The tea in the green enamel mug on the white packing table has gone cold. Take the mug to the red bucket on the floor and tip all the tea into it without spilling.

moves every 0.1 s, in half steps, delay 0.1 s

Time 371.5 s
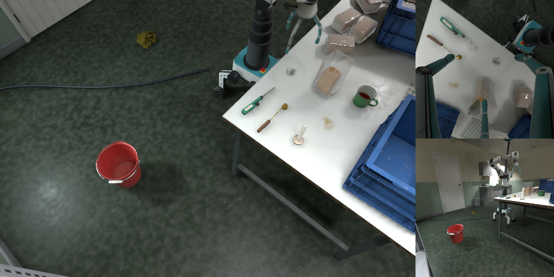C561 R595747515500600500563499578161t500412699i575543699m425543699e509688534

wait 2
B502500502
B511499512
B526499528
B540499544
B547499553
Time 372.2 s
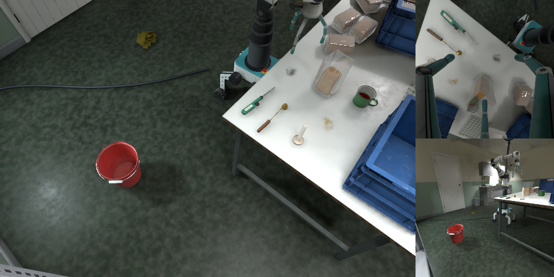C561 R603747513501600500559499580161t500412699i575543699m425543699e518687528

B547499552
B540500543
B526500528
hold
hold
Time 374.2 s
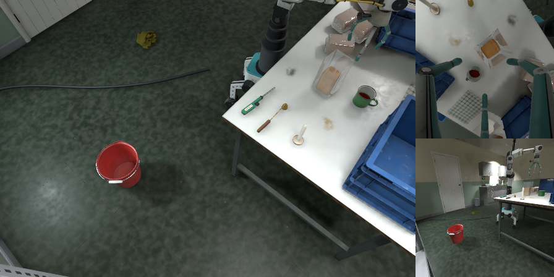C561 R663743495499600501545500589113t500435700i553531700m447531700e576674509

R614552439t500493500i512507500m488507500
R596584450t500495500
R573608462
R548624475
R527630485
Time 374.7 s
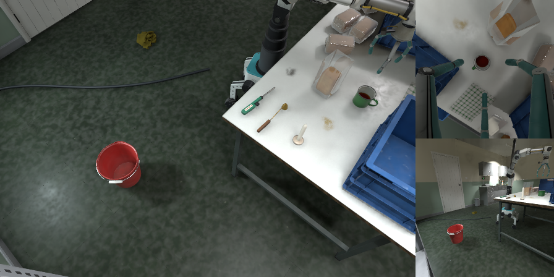C561 R686756483499600500545500589117t500435700i556532700m444532700e601677506

R513620495
R504604499
R500578502e510536480
R497556504e507530483
R499532504e503524486
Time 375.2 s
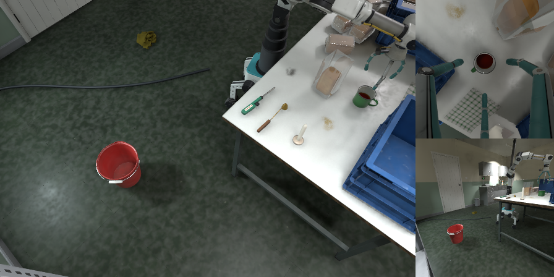C561 R689778481500600500545500589118t500435700i557533700m443533700e605684502

Re502514492
hold
hold
hold
R500506502t500502500i499499500m501499500
R500518502t500504500i497498500m503498500
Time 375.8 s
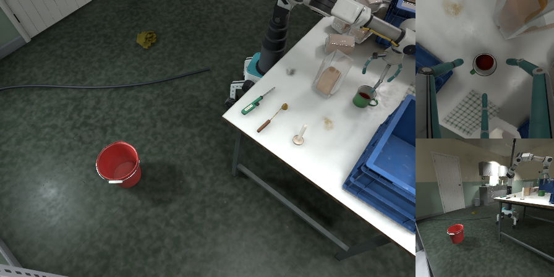C561 R689781482500600500545500589118t500435700i557533700m443533700e605685502

R500536502
R500554502t500503500i497498500m503498500
R500574502t500509500i489494500m511494500
R499588504t500501500i499500500m501500500
R497594504
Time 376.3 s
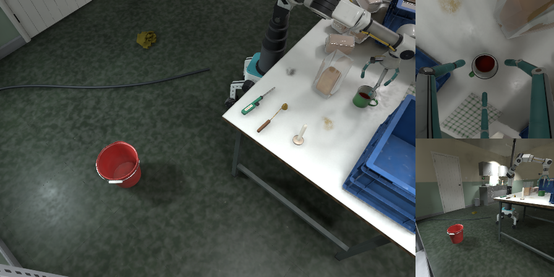C561 R689791481500600500545500589099t500444700i548528700m452528700e607689500

R497592504
R499578504e518546483
R499564504e517538487
R500548502e510530490
R498534502e508526491
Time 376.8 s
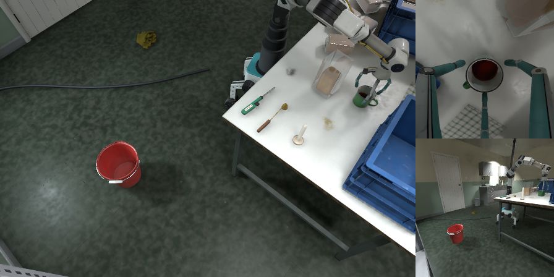C561 R689806481500600500545500589108t500440700i552530700m448530700e610694498

Re505520493
hold
hold
hold
Rt500502500i499499500m501499500
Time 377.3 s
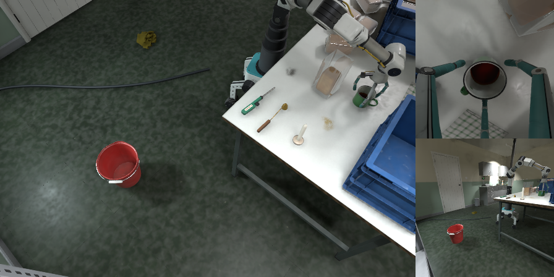C561 R689811481500600500545500589108t500440700i552530700m448530700e611697497

Rt500504500i497498500m503498500
hold
Rt500504500i497498500m503498500
Rt500504500i496498500m504498500
Rt500504500
Rt500504500i496498500m504498500
Rt500505500i496498500m504498500
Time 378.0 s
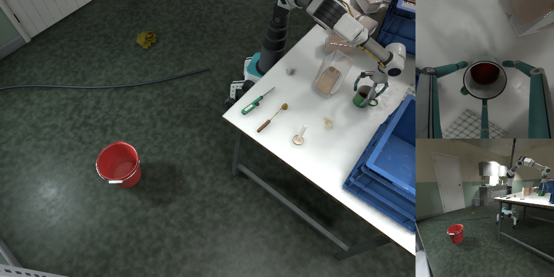C561 R689811481500600500545500589095t500447700i547527700m453527700e611697497

Rt500505500i496498500m504498500
Rt500505500i496498500m504498500
Rt500505500i496497500m504497500
Rt500505500i496497500m504497500
Rt500505500i496497500m504497500
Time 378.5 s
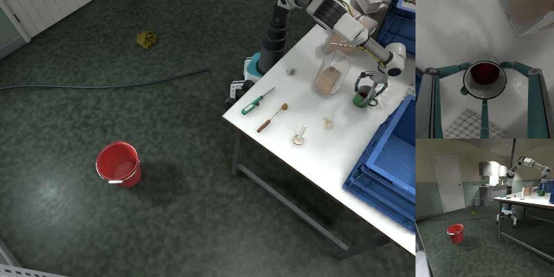C561 R689811481500600500545500589080t500455700i541524700m459524700e611697497

Rt500500499i496497500m504497500
Rt500510498i488493498m512493498
Rt500528494i466480491m534480491
Rt500546487i446469479m554469479
Rt500549484i442466475m558466475
hold
Rt500546486i443464475m557464475
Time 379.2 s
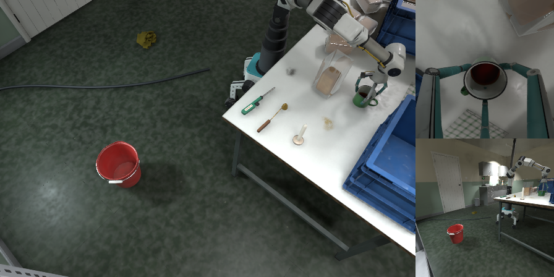C561 R689811481500600500545500589073t500459698i538524699m463523699e611697497

Ri443463474m557463474
hold
hold
hold
hold
